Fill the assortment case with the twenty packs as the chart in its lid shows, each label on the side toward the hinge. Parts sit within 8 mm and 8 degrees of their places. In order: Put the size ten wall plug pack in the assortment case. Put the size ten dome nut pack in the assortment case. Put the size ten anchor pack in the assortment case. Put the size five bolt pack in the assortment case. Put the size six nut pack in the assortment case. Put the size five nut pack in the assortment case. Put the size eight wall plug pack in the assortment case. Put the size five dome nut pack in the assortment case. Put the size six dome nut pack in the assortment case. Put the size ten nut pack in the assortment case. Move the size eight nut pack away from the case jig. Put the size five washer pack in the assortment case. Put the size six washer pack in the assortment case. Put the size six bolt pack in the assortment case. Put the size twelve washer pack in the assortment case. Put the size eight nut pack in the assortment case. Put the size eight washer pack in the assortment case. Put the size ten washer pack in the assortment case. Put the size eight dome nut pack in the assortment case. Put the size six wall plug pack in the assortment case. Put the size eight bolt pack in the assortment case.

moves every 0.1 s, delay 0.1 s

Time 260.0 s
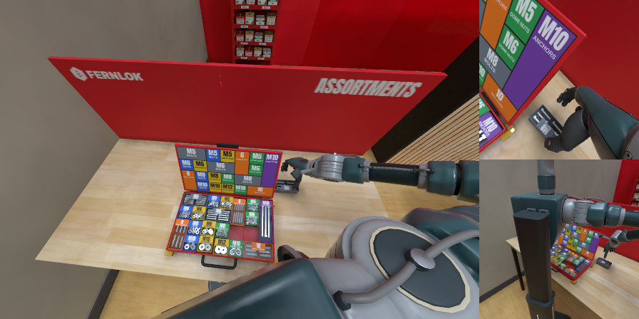C555 R554650332490599491478506597075t514502624i524592625m506591625r490540566l479539560e620553272 E480555

R498513499506526489500
R497520500505518492500
R498525500
R500518499501502499500
R500506498
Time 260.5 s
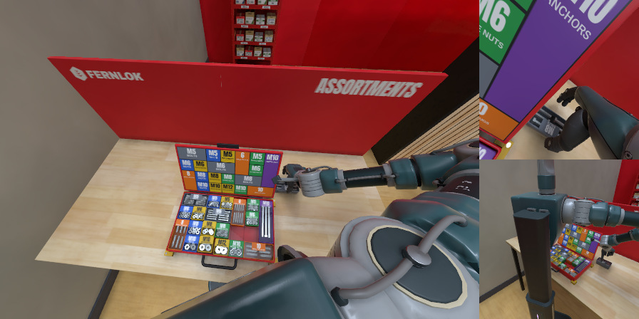C555 R554660332500600500506500600075t514502624i524592625m506591625r490540566l479539560e614558286 E480555

hold
hold
R500510498500501500500t501504500i500497500m500497500
R500520498t501509500i500491500m500492500
R500519498499501500500t500513500i500487500m500488500
